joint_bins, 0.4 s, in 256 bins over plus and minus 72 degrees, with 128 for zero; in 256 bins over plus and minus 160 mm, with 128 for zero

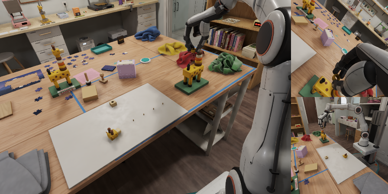R joints 41 17 74 12 82 -87, 611 -299 242, 4 2 -100, 96 27 5, 14, tips 21 48 177, 34 84 179, 9 83 178, -14 61 79, -31 59 72. Torso joints 286. Base. Camera 36 286 586, 69 -36 -63, -50 -86 -7

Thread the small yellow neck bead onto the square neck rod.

133 141 105 123 137 133 0 128 128 128 128 128 128 128 128 128 128 128 128 128 128 128 128 128 128 128
